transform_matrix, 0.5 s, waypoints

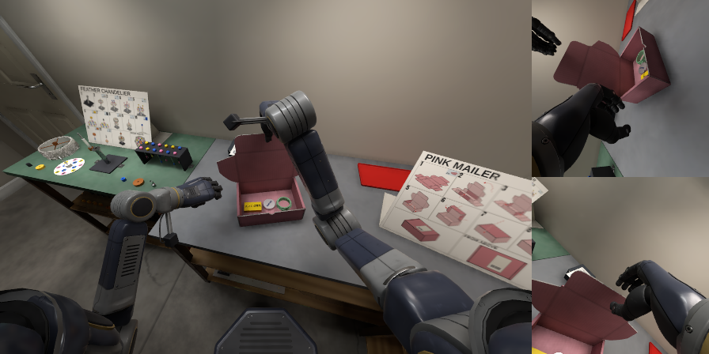R 575 -1 1126, 40 6 -92, 91 12 40, 33, tips 15 23 124, 21 71 126, 4 71 126, -12 72 121, -27 74 109. L 470 193 926, 48 5 -87, -42 89 -18, 34, tips 14 -23 124, 21 -71 125, 4 -72 125, -13 -71 122, -28 -73 109. Base. Head 0 47. Camera 113 1 1423, 68 0 -73, 0 -100 0
right matrix: -0.131 0.909 0.396 0.575 0.991 0.118 0.056 -0.001 0.004 0.400 -0.917 1.126; gripper: 0.033; thumb: 0.015 0.023 0.124; index: 0.021 0.071 0.126; middle: 0.004 0.071 0.126; ring: -0.012 0.072 0.121; little: -0.027 0.074 0.109
left matrix: -0.767 -0.424 0.482 0.470 -0.459 0.887 0.048 0.193 -0.448 -0.184 -0.875 0.926; gripper: 0.034; thumb: 0.014 -0.023 0.124; index: 0.021 -0.071 0.125; middle: 0.004 -0.072 0.125; ring: -0.013 -0.071 0.122; little: -0.028 -0.073 0.109
base: 0.000 0.000 0.000
head: -0.001 0.820

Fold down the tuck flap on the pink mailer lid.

right matrix: -0.130 0.920 0.369 0.594 0.991 0.119 0.054 0.000 0.006 0.373 -0.928 1.131; gripper: 0.034; thumb: 0.015 0.022 0.124; index: 0.021 0.071 0.125; middle: 0.004 0.070 0.125
left matrix: -0.715 -0.131 0.686 0.512 -0.097 0.991 0.088 0.102 -0.692 -0.004 -0.722 0.914; thumb: 0.015 -0.023 0.124; little: -0.028 -0.074 0.109
